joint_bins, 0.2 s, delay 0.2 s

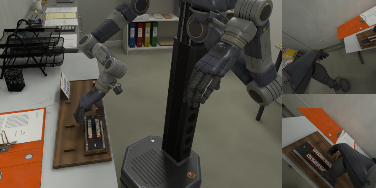R joints 8 52 -86 88 14 -91 90, 472 32 824, 1 2 -100, 98 -21 1, 66, tips 15 6 125, 24 87 126, 6 87 125, -10 40 65, -22 40 59. L joints -87 -66 146 114 81 -112 3, 322 430 1111, 0 0 -100, -100 0 0, 96, tips 15 12 123, 21 -106 124, 4 -106 125, -13 -107 122, -28 -104 102. Torso joints 576. Base. Camera 810 773 1461, -53 -66 -54, -79 61 4

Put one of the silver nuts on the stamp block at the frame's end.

168 146 106 138 164 184 61 95 128 132 128 128 124 128 128 126 128 128 128 128 128 128 128 128 128 128 127 128 128 128 255 128 128 128 128 128 128 128 128 128 128 128 128 128 128 128 128 128 128 128
